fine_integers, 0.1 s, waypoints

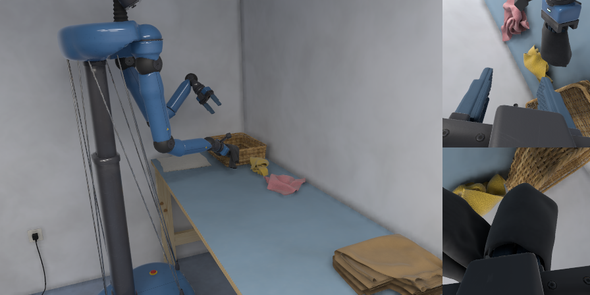R 579 30 154, 80 44 -41, -25 87 43, 8. L 531 107 396, 36 -62 -70, -34 60 -72, 60. Base. Camera -389 -1885 788, 41 87 -28, 90 -44 -5
57871,3012,15372,-72,20469,6304,818,53139,10747,39638,-6986,26275,-11134,5965,0,0,0

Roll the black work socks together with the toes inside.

57889,2914,15326,-1076,20383,5453,19,53114,10695,39628,-7019,26393,-10994,5965,-47,-13,0
